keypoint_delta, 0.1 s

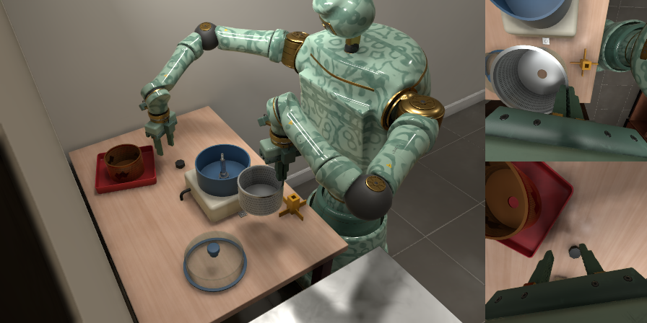R -293 849 1091, -1 100 0, 48 0 88, 50. L 83 736 809, 0 100 1, 94 0 34, 3. Base. Camera 1695, -2 65 76, 100 3 0

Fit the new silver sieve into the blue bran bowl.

R531518496507499496498499501 L472466535496499497504499503 B500500500
